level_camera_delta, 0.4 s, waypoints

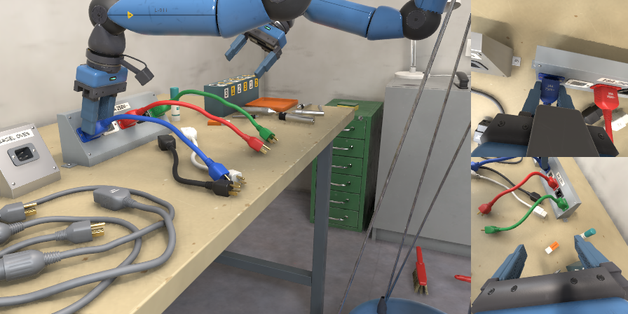R 21 123 1174, -64 69 -35, -73 -40 56, 94. L -287 209 865, -26 96 12, 43 0 90, 34. Camera 291, 0 31 95, 100 1 0

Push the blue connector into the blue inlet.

R496503502500500499500 L488507506501500502466
